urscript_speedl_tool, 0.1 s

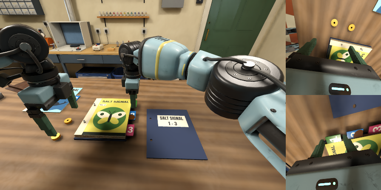R -39 310 414, -1 100 1, -3 0 -100, 60. L -242 253 256, -1 100 0, 3 0 100, 104. Base. Head -7 34. Camera 350, 0 56 83, 100 0 0

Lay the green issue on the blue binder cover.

speedl(in_tool([-0.001, 0.006, 0.024, 0.00, 0.00, 0.00]), a=5) # right
rq_move(117) # right
speedl(in_tool([0.000, 0.000, 0.000, 0.00, 0.00, 0.00]), a=5) # left
rq_move(13) # left
set_base([0.000, 0.000, 0.00])
set_head([0.00, 0.00])
